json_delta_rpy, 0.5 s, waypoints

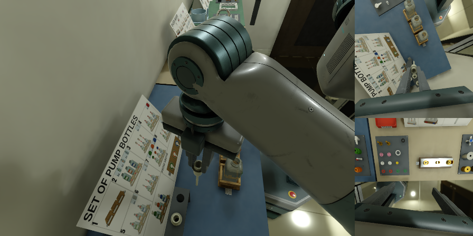R 440 -381 277, 0 0 -100, 0 -100 0, 128. L 478 583 305, 1 1 -100, -99 15 -1, 20. Base. Camera 441 742 662, 28 -58 -77, -93 -36 -7

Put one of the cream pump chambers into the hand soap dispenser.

{"right": {"position": {"x": -0.1, "y": -0.2, "z": -0.1}, "rotation": {"roll": 0.0, "pitch": -0.1, "yaw": 0.0}}, "left": {"position": {"x": -95.5, "y": -121.5, "z": -3.0}, "rotation": {"roll": -0.6, "pitch": 0.5, "yaw": 0.0}, "grip": 0.00}, "base": {"forward": 0.0, "left": -0.1, "turn_left": 0.0}}
